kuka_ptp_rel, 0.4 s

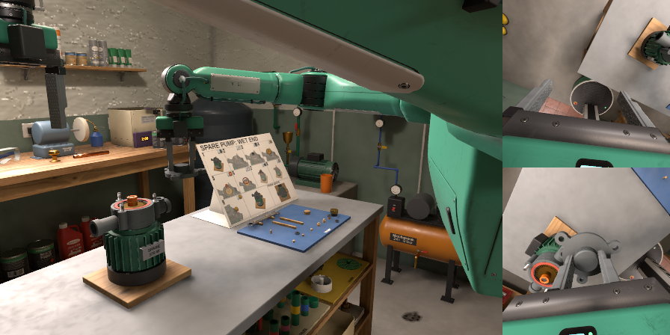R joints 92 38 -87 80 -89 94 -81, 691 -247 1081, 0 1 -100, -84 -54 -1, 39. L joints 114 33 -99 81 -71 97 -133, 658 193 1225, 0 0 -100, 0 -100 0, 110. Torso joints 689. Base. Camera 228 518 1265, 33 -92 -21, -94 -34 -1

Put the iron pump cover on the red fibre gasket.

R: PTP_REL {A1 -0.23, A2 -12.98, A3 -0.27, A4 -12.89, A5 -0.72, A6 -0.64, A7 0.06}
R: GRIP(29.5)
L: PTP_REL {A1 -0.08, A2 0.08, A3 -0.04, A4 0.22, A5 -0.07, A6 -0.15, A7 0.12}
SET_torso({t1 1.8})
